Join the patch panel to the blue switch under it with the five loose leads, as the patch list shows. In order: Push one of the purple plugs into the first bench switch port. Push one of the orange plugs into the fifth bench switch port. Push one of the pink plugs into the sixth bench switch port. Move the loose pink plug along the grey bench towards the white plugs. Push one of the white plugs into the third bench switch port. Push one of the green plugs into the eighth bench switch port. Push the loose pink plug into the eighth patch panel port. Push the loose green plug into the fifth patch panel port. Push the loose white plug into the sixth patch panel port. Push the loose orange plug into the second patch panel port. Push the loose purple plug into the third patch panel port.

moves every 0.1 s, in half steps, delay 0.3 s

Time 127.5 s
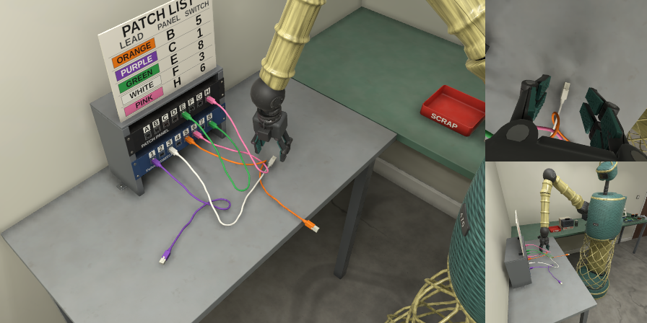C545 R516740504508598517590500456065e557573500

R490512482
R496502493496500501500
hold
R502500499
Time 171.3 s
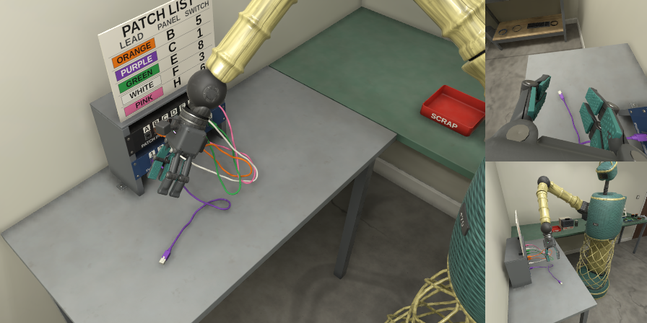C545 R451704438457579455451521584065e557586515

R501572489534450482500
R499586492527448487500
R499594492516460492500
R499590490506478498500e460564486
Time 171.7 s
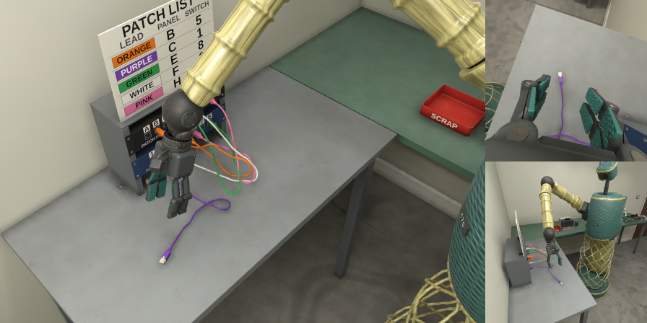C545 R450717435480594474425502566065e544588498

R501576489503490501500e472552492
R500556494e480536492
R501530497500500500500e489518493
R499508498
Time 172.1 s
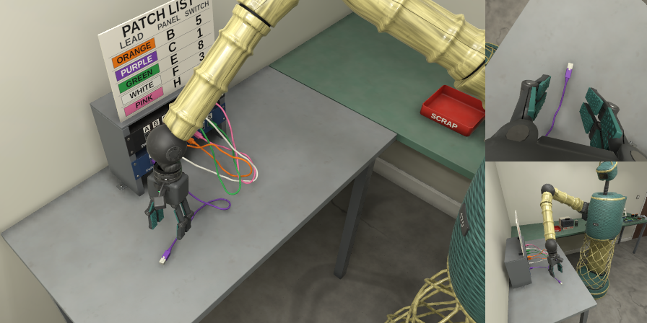C545 R450737433493598483409501541065e532602492

hold
hold
R500498500500500500460
R499500496504500499460
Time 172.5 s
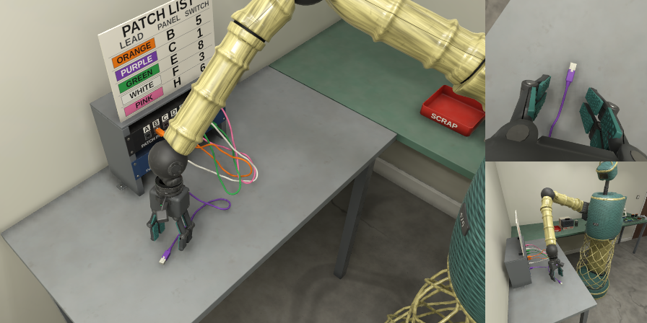C545 R450744432493598483408500539065e529607490

R497502492508498497461
R496504489508498497500
R494504489509498497500
R497504491509498497500
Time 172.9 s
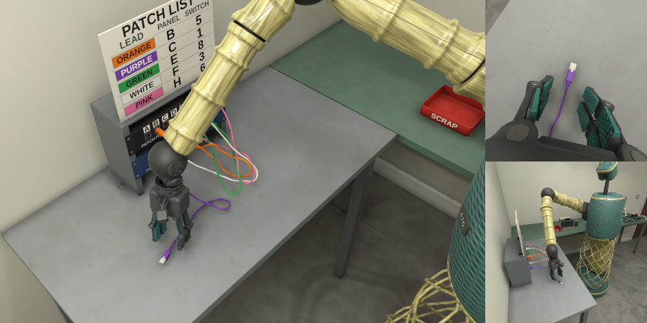C545 R450744432493598484408500539044e529607489

R497504491508498497500
R498504494506500498500
R500508500
R501510502
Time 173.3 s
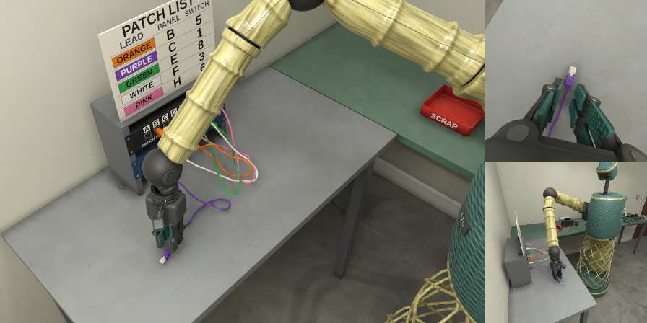C545 R449745430496599490407500538024e526606482

R500510500
R499508498
R501508497
R502510499
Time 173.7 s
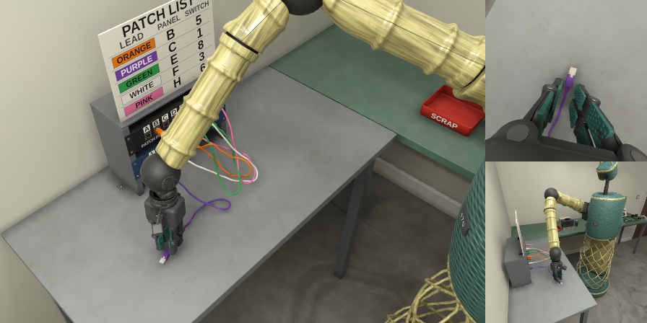C545 R449747429496600493407499538024e525607480

R500510500
R500508500
R500508500
R499508498
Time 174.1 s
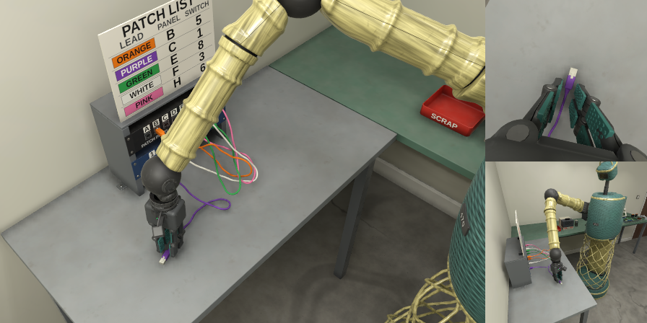C545 R449749429496600493407499538024e525608479

R499508498
R500500500
hold
hold
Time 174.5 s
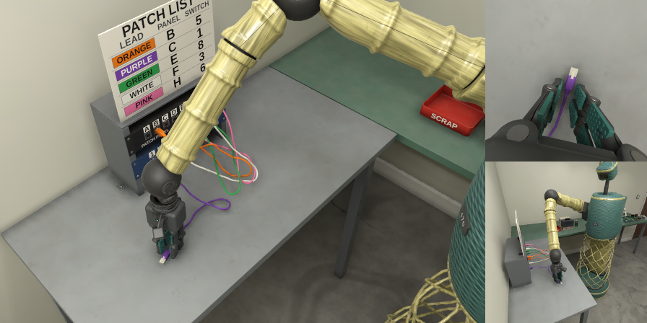C545 R449751429497600493407499538024e524610479

hold
hold
hold
R499500498500500500490
R499500498500500500490
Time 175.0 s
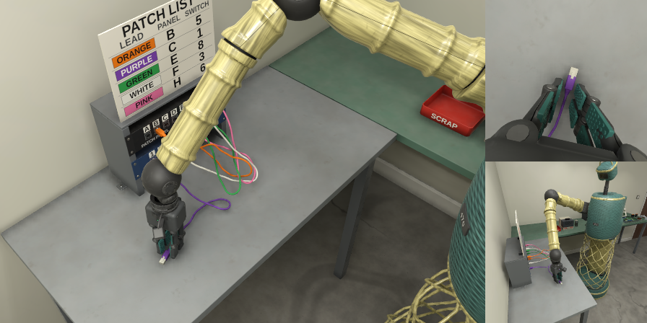C545 R449751429497600493407499538024e524609479

R501500497500500500477
hold
hold
hold
hold
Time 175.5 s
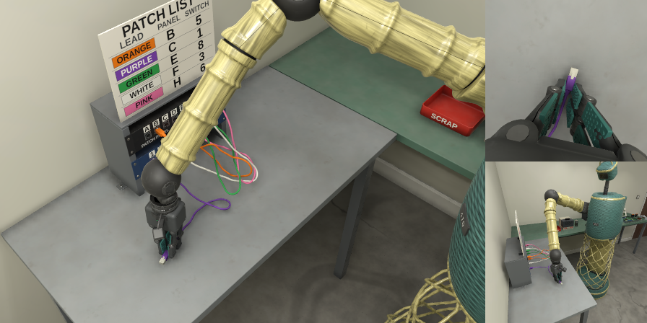C545 R449751429497600493407500538014e524609479

hold
R500476500
R503452501
R511426503500508500500
R523412507499518498500
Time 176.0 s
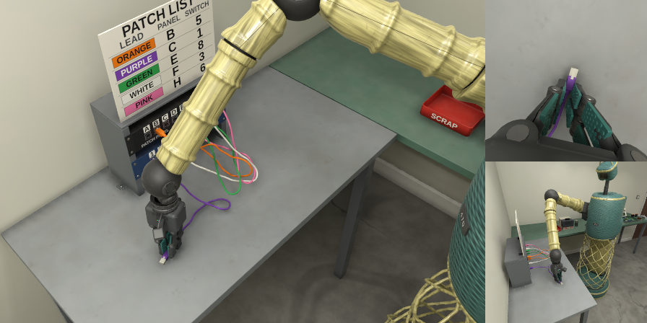C545 R449750429497600493407500538012e524609479

R537406511499534498500
R551414515499550498500e551404496
R556426517499560498500e552408485
R554438518501562497500e550414473
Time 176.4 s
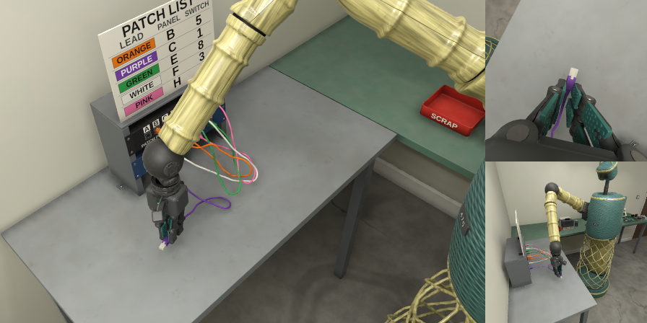C545 R452734430496600493411500546012e529598480

R551446519501564496500e548420465
R547450522501566497500e546426462
R543452528501566497500e546434462
R536454532499564498500e544440460
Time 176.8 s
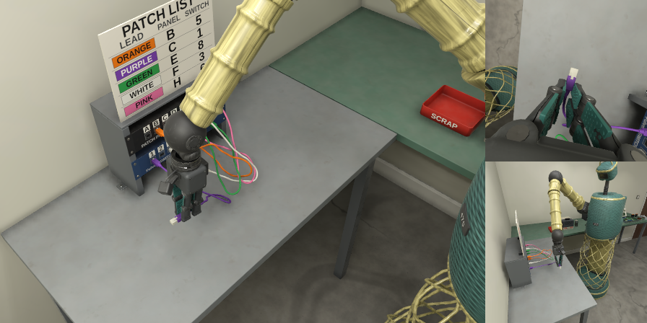C545 R464719434493600495440500580012e541577477

R528456533499564498500e539448460
R520458535501566497500e536454461
R516460537501566497500
R509462539501564497500
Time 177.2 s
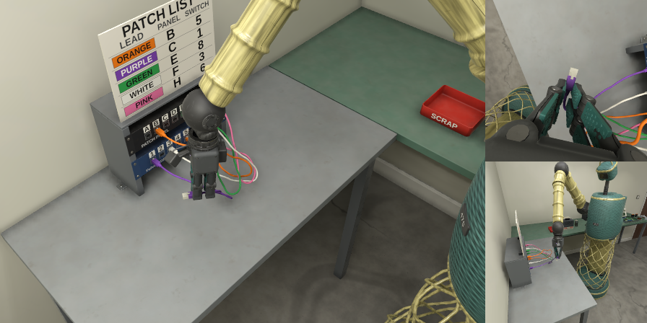C545 R472708440492600498485501599012e551562469

R502466546502564499500
R492470553502564499500
R477478571500556500500
R464490588499546498500
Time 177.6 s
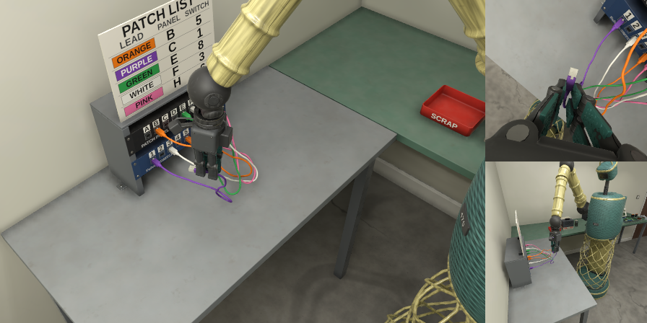C545 R475699449493600502534501594012e558553461

R453508600499528498500
R445524600502510499500
R445534583503502501500e460550551
R449538563
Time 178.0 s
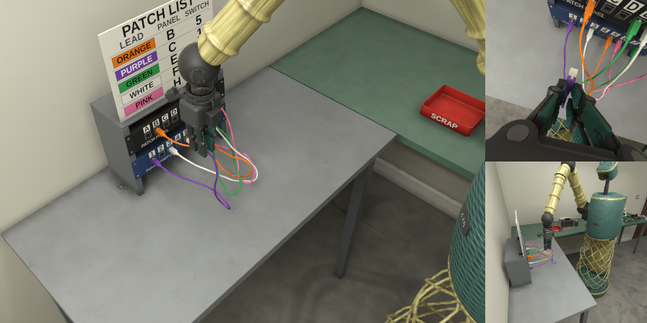C545 R470696465495600504568500574012e559553458

R456530546
R466520532
R482508514
hold
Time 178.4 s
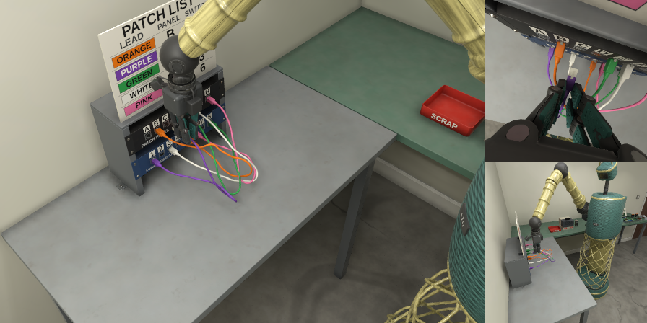C545 R458703482495600505570500572012e550563469

hold
hold
hold
hold
